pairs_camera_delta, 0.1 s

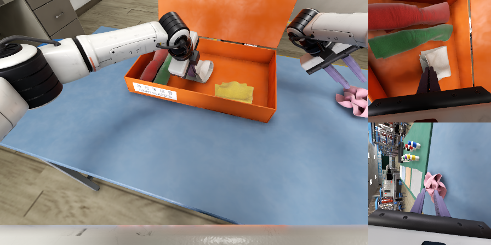R 529 -130 536, 81 50 30, -51 35 79, 28. L 30 -192 653, 21 9 97, 34 -94 1, 3. Base. Head 0 55. Camera 460, 0 -57 -82

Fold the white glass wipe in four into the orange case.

L: position x=+0 y=+0 z=+0 rotation rx=-0.3 ry=+0.0 rz=+0.0 grip=+2 | base forward=+0 left=+0 turn_left=+0.0
